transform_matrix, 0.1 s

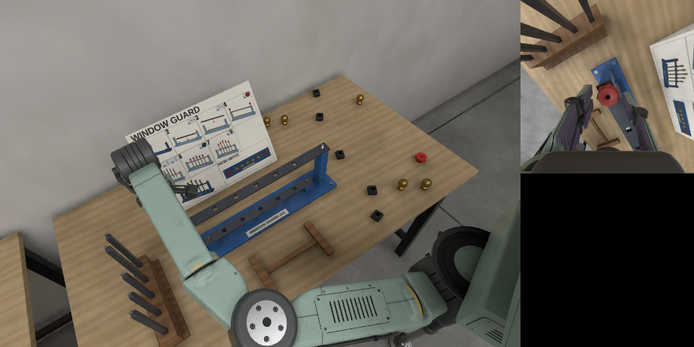R 789 201 209, 0 0 -100, 68 -73 0, 48. Base. Camera 350 318 874, 43 -42 -80, -78 -62 -9
matrix: 0.733 0.681 -0.003 0.789 0.681 -0.733 0.001 0.201 -0.001 -0.002 -1.000 0.209; gripper: 0.048
base: 0.000 0.000 0.000

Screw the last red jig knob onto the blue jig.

matrix: 0.702 0.712 0.006 0.769 0.712 -0.702 0.000 0.182 0.004 0.004 -1.000 0.228; gripper: 0.056
